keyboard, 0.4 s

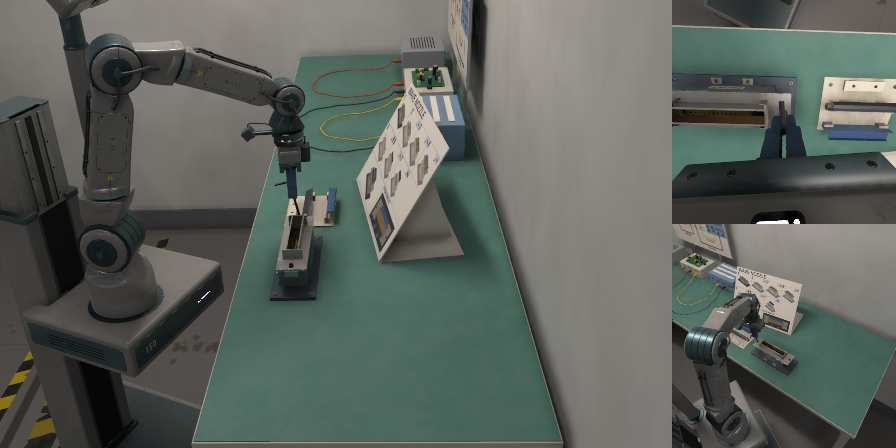R -134 769 1521, -1 100 0, -7 0 100, 4. Base. Camera 909, -2 49 87, 100 5 0

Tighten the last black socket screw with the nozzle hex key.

> d2 w7 e38 x4
